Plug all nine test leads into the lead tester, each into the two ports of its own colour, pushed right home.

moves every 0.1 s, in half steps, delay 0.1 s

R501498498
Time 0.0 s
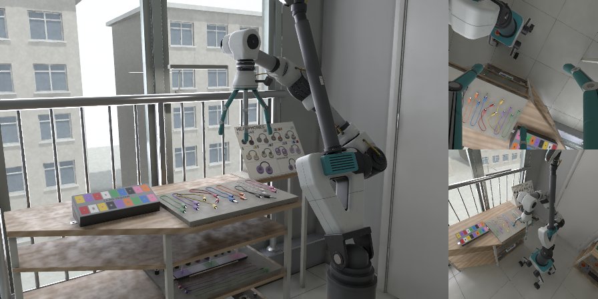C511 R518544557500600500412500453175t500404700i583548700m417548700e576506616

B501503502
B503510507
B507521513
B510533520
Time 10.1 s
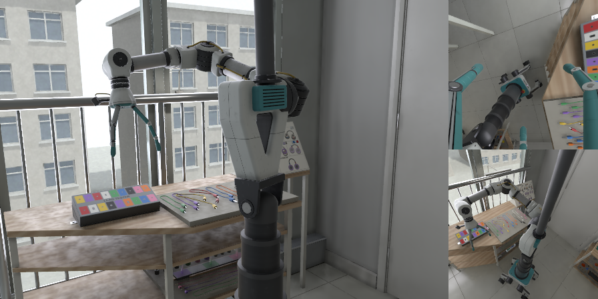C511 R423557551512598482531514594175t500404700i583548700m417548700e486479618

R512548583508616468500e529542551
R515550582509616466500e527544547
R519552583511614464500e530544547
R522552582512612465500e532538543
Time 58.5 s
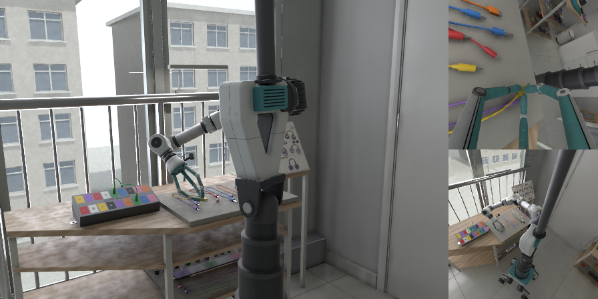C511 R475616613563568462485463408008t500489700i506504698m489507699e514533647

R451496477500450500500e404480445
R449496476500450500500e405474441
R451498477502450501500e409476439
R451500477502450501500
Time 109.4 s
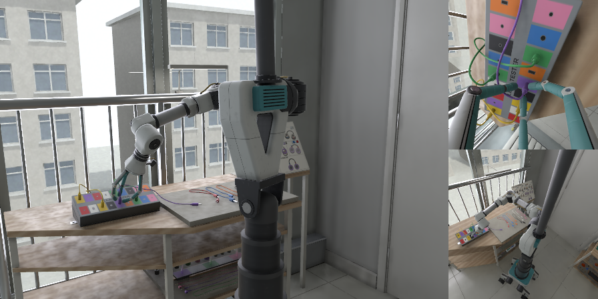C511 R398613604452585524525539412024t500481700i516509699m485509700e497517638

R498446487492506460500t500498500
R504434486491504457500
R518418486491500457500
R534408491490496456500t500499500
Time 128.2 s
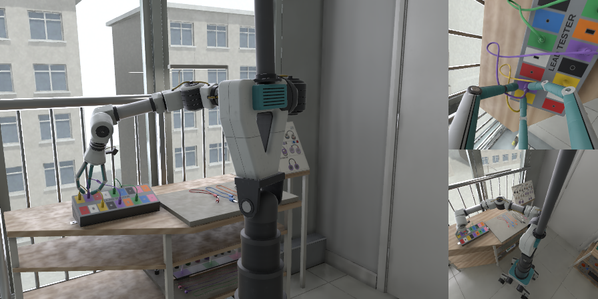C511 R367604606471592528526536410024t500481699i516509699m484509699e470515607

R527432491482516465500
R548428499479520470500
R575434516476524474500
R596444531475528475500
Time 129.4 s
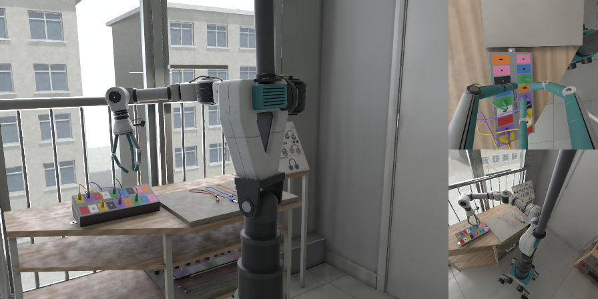C511 R413588620517598494497494400026t500480699i517510699m483510699e492512634

R627520560482520484500e592520569
R627524560483520482500
R626528559483520482500
R626530559483520482500
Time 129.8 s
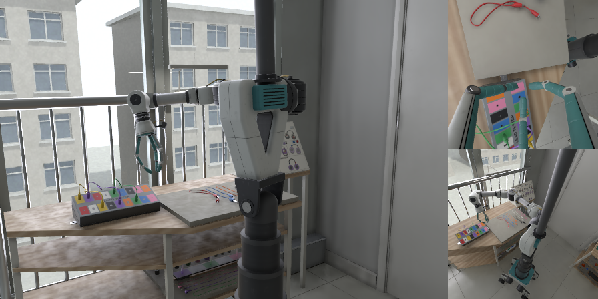C511 R434592630524595481485485402026t500480699i517510699m483510699e508515645

R626534559480520483500
R625538561480520483500
R623544560480520483500
R621548559481520481500
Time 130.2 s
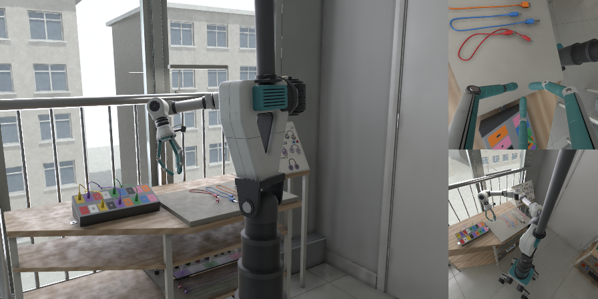C511 R455597639530590468472476407026t500480699i517510699m483510699e523521651

R619554558479522480500
R616560556478524479500
R606564549479524480500
R594566542481522481500
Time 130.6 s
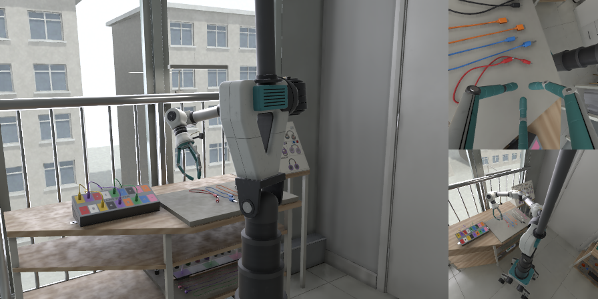C511 R472605648534583456460470413026t500480699i517510699m483510699e531526653

R572562528487514487500
R553554517494508491500
R529540506498504496500
R516526501
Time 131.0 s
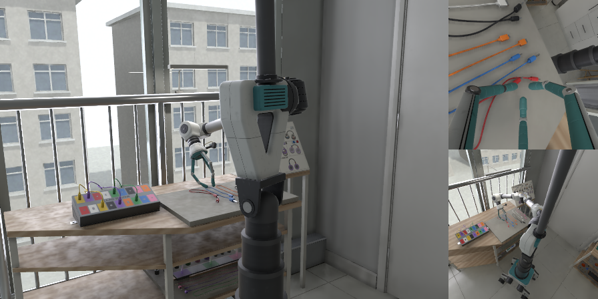C511 R486616653536575445448467421026t500480699i517510699m483510699e536534653

hold
hold
hold
hold
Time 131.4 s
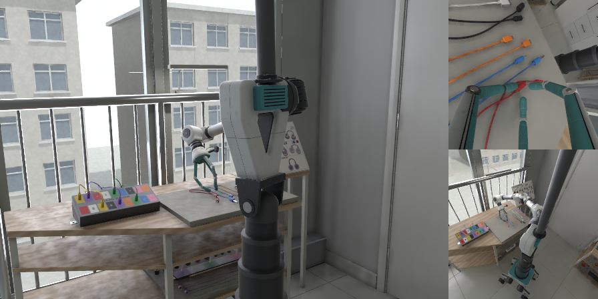C511 R488619654536575444448467422026t500480699i517510699m483510699e536535653

R501502494499500494500i499499500m501499500
R502506489497500486500t500503499i495497498m505497498
R502512485494500480500t500501500i499499500m502499500
R502516482494500475500t500502500i498499500m502499500
R503520483496500481500t500502500i497499500m503499500
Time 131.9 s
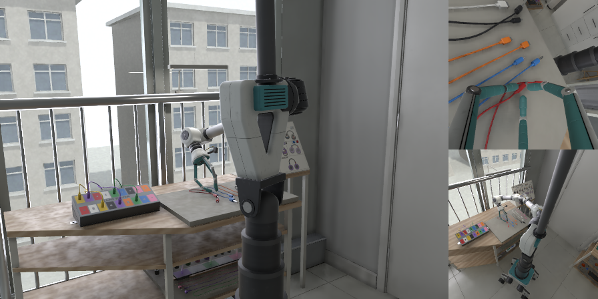C511 R488620652541571443445469422021t500482699i514508699m485508699e530537651

R507524485498500487500t500499500i500500501m501500500
R506522490t500500501i502501501m499501501
R504516493
hold
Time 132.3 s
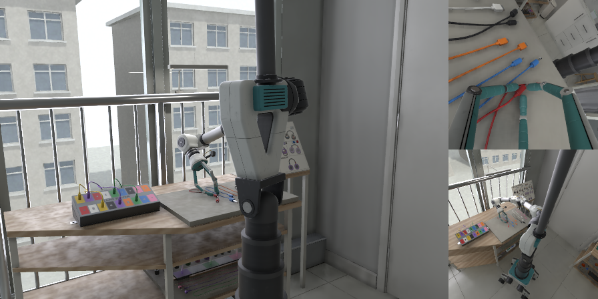C511 R489623651546567442443472423020t500482699i514508699m487508699e527540649

hold
Rm499500500
Rt500504500i497499500m502498500
Rt500506500i496497500m504497500
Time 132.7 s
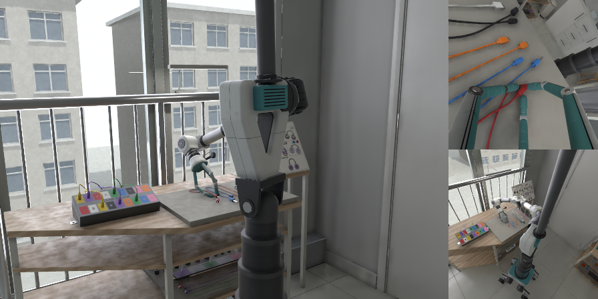C511 R489624651546567442443472423021t500483700i515508700m486509699e527541649

Ri496497500
Rt500504499i498499500m502499500
Rt500507498i494497498m506496498
R500498496
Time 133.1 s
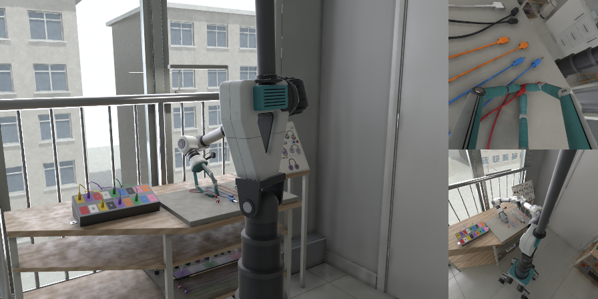C511 R489624651546567442443472423013t500486700i511506700m489507700e527541649

hold
hold
Rm506495498
hold
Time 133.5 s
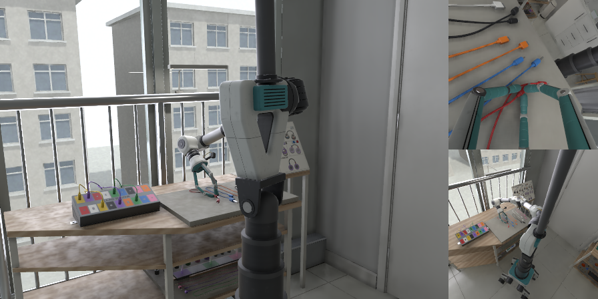C511 R489625651546567442443472423009t500488700i507504698m490507700e527541649

R499492494500498500500
R496484491500496500500
R489476484500486500500
R481468477499476502500
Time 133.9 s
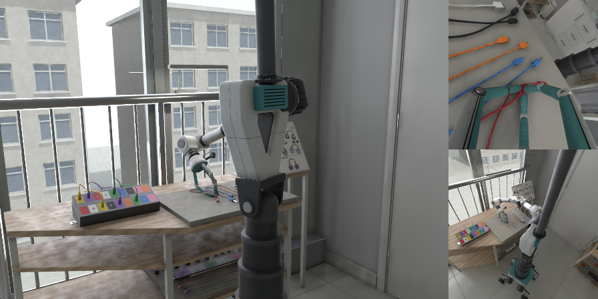C511 R489624650547567442444472422008t500488700i507504698m491508700e526541649

R472468469497466501500
R466470460497458501500e446476488
R462476455497454501500e435472483
R458478450497452501500e433470479
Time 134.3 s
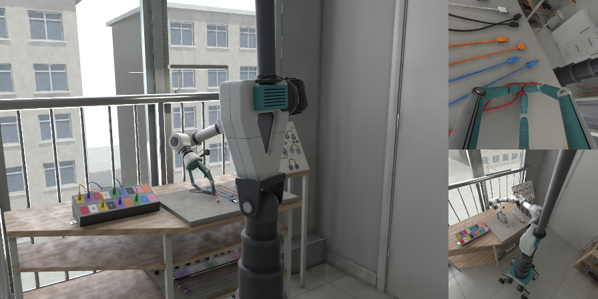C511 R485619646557566451460471413008t500488700i507504698m491508700e519536648

R456482446497452501500e431472474
R453484440497452501500e427474469
R451486439496452502500e427476466
R449490435496452502500
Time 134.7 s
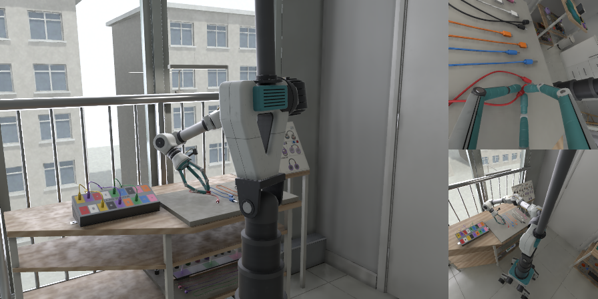C511 R479617640567566465482469407008t500488700i507504698m491508700e511532645

R447492434496452502500
R448494432497452501500
R446494431497452501500
R449496431497452501500
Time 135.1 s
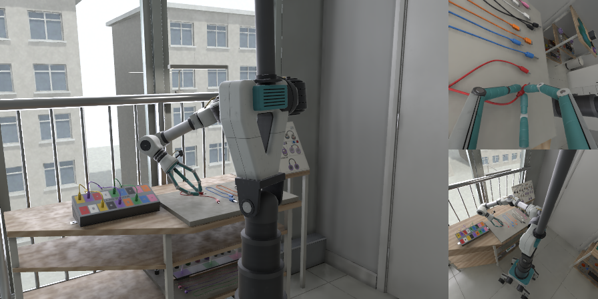C511 R471616630573566483508467406008t500488700i507504698m491508700e499529638

R449500431496452502500
R451502432496452502500
R451504434496452502500
R455506437497452501500
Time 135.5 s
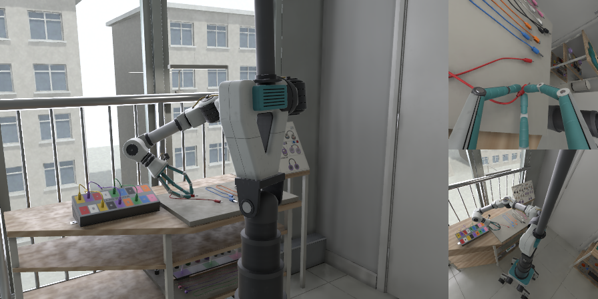C511 R463616621575566502533465412008t500488700i507504698m491508700e489528630

R460508440497452501500
R463510442496452502500
R467512447496452502500
R470514453498454503500
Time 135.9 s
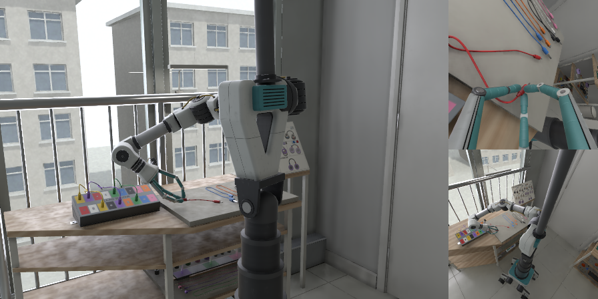C511 R456617612571567521556464426008t500488700i507504698m491508700e480528621

R476518459499460502500
R481520467499468502500
R485520474499478502500
R489516484
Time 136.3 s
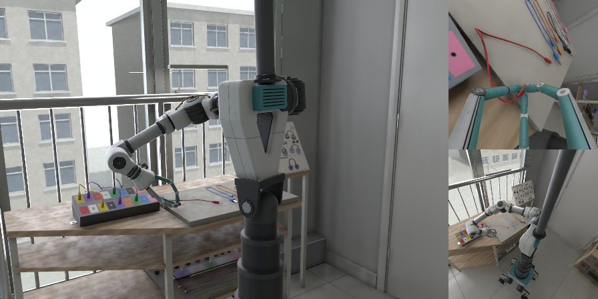C511 R451620607564568536572464441008t500488700i507504698m491508700e475528614

R495510490
hold
hold
hold
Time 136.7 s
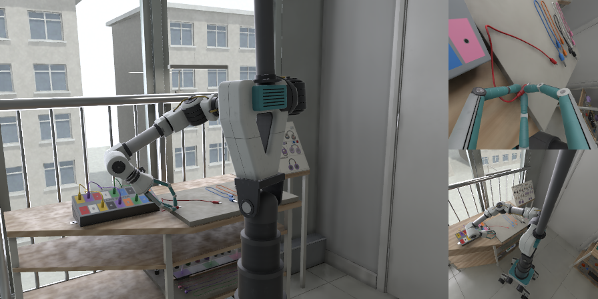C511 R449623605561569539576464445008t500488700i507504698m491508700e474529612

hold
R498506499
R495514497t500507498i495497499m508493497
R495516497t500508497i493496498m509492496
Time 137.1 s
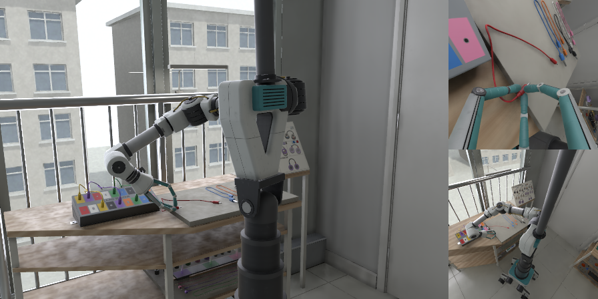C511 R449623605561569539575464445008t500488700i507504698m491508700e474529612

R498510496501500498500t500506498i495497498m507494497
R499506497503500495500t500502499i499499499m502498499
R500508496506500490500t500499500i501500500m499500500
R499512494510500485500t500498500i501501500m498500500
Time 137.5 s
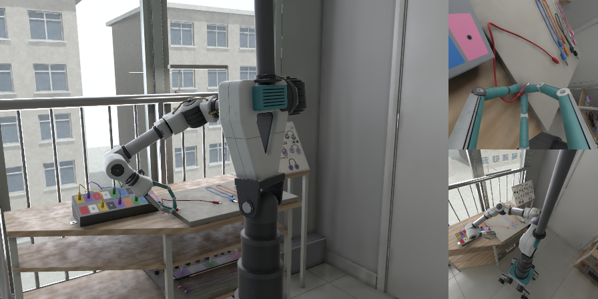C511 R449625605563567540575463445009t500489699i507504698m491508700e473532609

R497514493511500483500t500497500i501501500m498500500
R497514493511500483500t500497500i501501500m497501500
R498512496511500483500i501500500
hold
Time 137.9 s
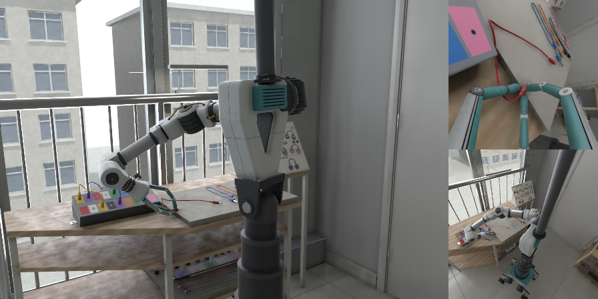C511 R449626604568560543571460443016t500485699i512507699m488509700e470536602

R501504498504498493500i498498499
Ri496498499
Ri496497499
Ri496497499
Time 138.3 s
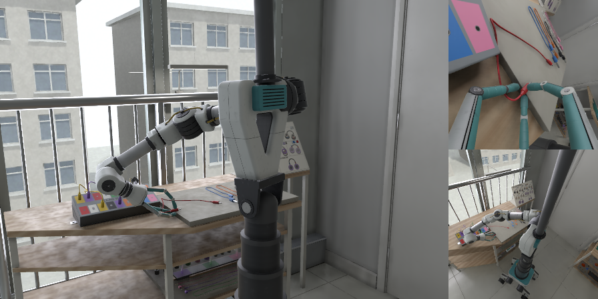C511 R448627604571555545569458442018t500484700i513508699m487510700e469539597

Rt500503500i501500501m502496500
Rt500505500i501501501m504495500
Rt500505500i501501501m504496500
Rt500505500m505497500
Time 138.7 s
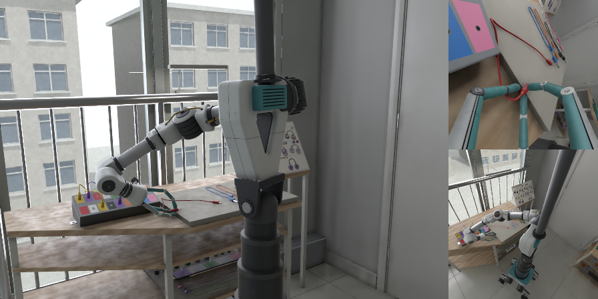C511 R448627604571554545569458442015t500487700i514508699m489507700e469539597

Rt500505500m505497500
Rt500501500i499499500m502499499
Rt500504498i492495498m507496497
Rt500508496i487492495m512493494
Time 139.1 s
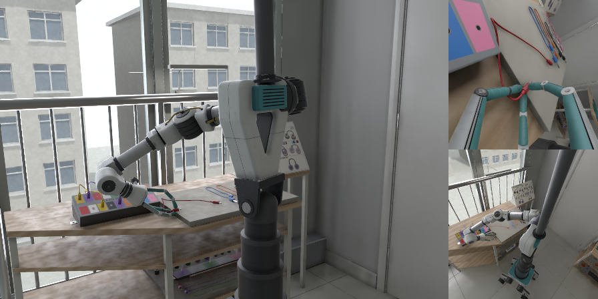C511 R448627604571555545570458442011t500491700i515509700m492505701e469539597

Ri489494496m510494496
Rt500508497i488493496m511494495
Rt500508497i487492495m512493494
Rt500509497i485491495m514492494
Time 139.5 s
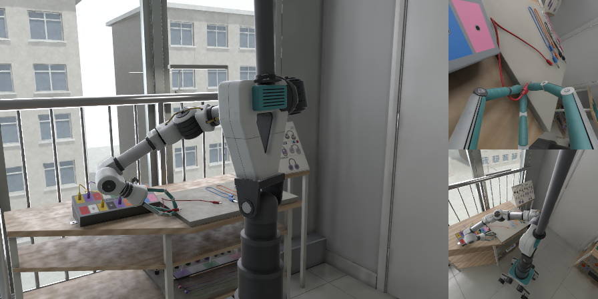C511 R449627604571554545569458442009t500492699i514508699m492504700e469539597

Rt500510496i486492495
hold
hold
R499484497501500503500t500511496i483490494m516491493
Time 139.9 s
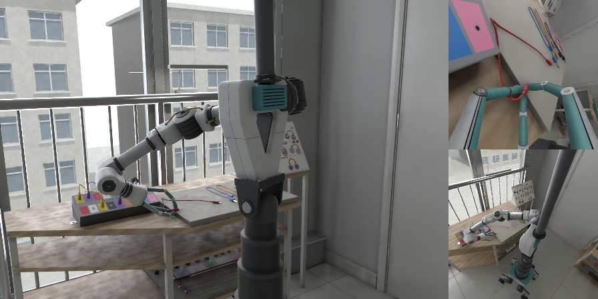C511 R449627604571554545569458442008t500492698i514509699m493504699e469539597

R497466498500502504500t500512495i483489493m517490492
R489438498499504513500t500510497i485491495m514492494
R485416498498504522500t500508498i488493496m511494496
R476404497497506536500
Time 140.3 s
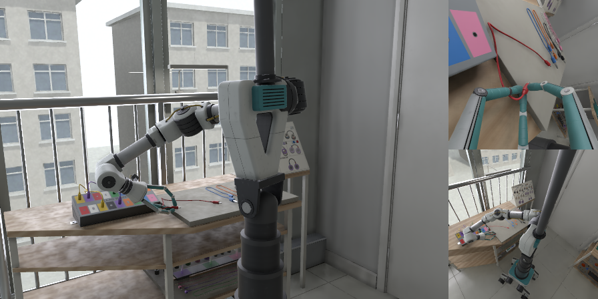C511 R448623604570556544570459441007t500493698i514508699m493504699e469536599

R469402497495508542500t500508497m512494495e527394571
R460406496495508546500m512493495e529386560
R454410498495508546500t500510496i486491494m514492494e528386546
R447416495494508548500t500508497i487492495m512493495
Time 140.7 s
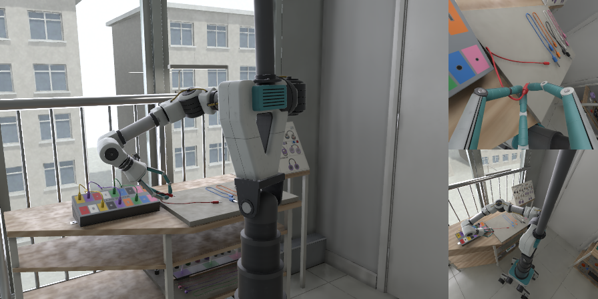C511 R442609604557571541575474440008t500493699i514509699m493504699e473519611

R442420495494510548500
R435426495494510548500
R431432497495510549500
R427438497495508549500
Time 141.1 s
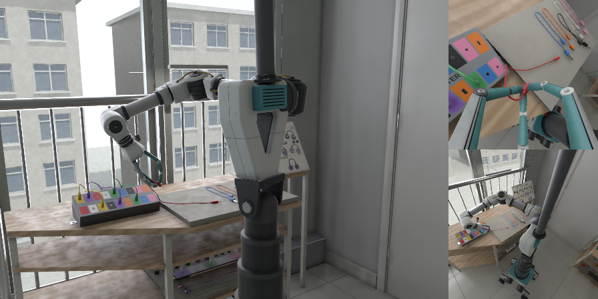C511 R432597603538586536577492437008t500493699i514508699m493504699e478503618

R423442495495508549500
R422450496494508548500
R421456498494508548500e525488525
R420466500495508549500e523494524
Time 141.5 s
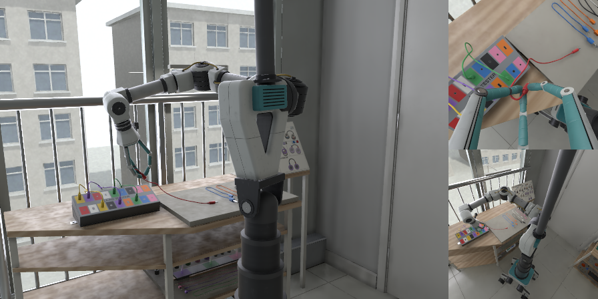C511 R418588603514594532573511433008t500493699i514508699m493504699e482496622

R420472500495508549500e525498525
R420480500495508549500
R423488499495508549500
R428500502495508549500
